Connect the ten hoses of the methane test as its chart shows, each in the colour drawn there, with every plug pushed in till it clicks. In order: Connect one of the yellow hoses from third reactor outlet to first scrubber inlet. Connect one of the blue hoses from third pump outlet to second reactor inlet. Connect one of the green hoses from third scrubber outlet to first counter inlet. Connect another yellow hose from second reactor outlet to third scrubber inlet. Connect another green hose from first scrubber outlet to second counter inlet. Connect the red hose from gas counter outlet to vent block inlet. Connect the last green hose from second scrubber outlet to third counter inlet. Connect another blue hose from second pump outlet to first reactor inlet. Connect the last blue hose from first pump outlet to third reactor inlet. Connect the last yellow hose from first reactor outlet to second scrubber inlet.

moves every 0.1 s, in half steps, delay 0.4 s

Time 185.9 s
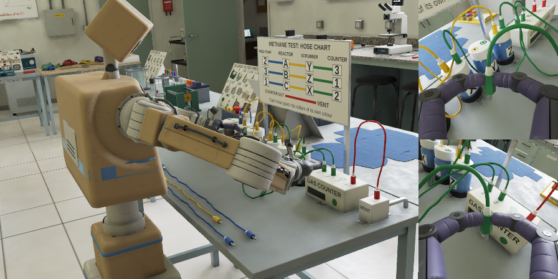C516 R564621574548526584587477457007t500487630i500510631e514578466 L522618657593527475469521407007t500513630i500489631e412581706

R526500518518534497500 L544488478486478485500
R527498517518534497500 L544488478488478487500
R527500517518532497500e502550578 L543490482490480486500
R530502519516528498500 L543494484491482488500
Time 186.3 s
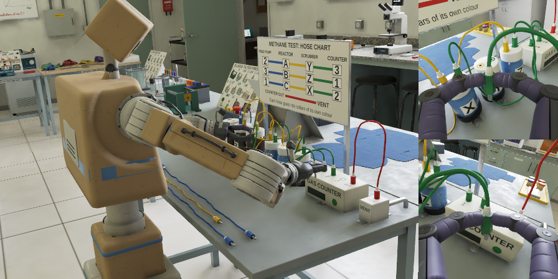C516 R571621577568514572573485434007t500487630i500511631e516589475 L532615653598515488486514402007t500513630i500489631e422591699

R533502522512522499500 L546498488492486492500e547520444
R540508525508516500500 L552504492494490493500e544510449
R544510525504508499500 L553508498e538504457
R544512525 L550512501499498498500e534500464
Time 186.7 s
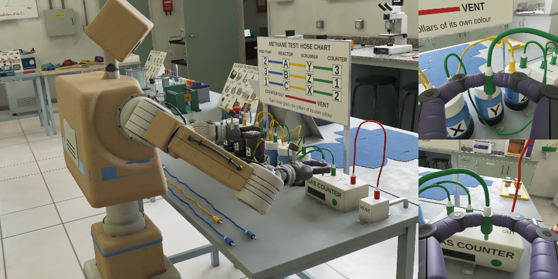C516 R578622579584504554555495416007t500487630i500511631e517600489 L543613649600505502502505400007t500513630i500489631e433600687

R542510524 L545512505
R530508519500500500500 L534510503
R518502512 L521504503
R508500508 L511500501
